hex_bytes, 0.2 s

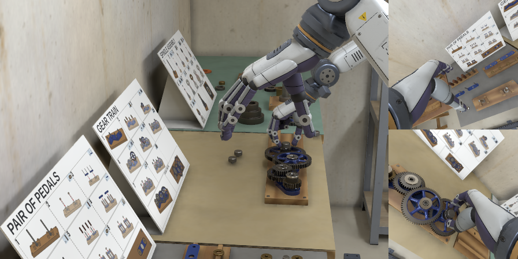R 249 644 1714, 1 100 0, -100 1 0, 29, tips 15 25 124, 24 69 126, 6 68 126, -10 40 65, -22 40 58. L 101 310 879, 0 100 0, 99 0 -13, 96, tips 15 12 123, 21 -106 124, 4 -106 125, -13 -107 122, -28 -104 102. Base. Camera 727, -1 33 94, 100 2 0

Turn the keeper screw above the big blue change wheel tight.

7FC80E8077ED7FA609B42800800800800800800800800800800800800800800800800800800800800800000800800800800800800800800800800800800800800800800800800
